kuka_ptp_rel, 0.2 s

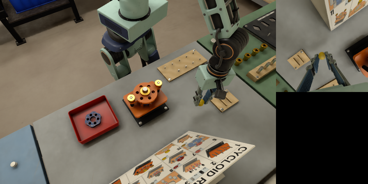R joints 29 38 19 107 -20 38 37, 499 -118 80, 1 -1 -100, -58 -82 0, 26. Torso joints 422. Base. Camera 566 -515 682, -39 36 -85, 73 69 -4

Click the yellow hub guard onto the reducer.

PTP_REL {A1 5.70, A2 -5.11, A3 2.00, A4 4.36, A5 1.03, A6 0.99, A7 -7.50}
GRIP(0.2)
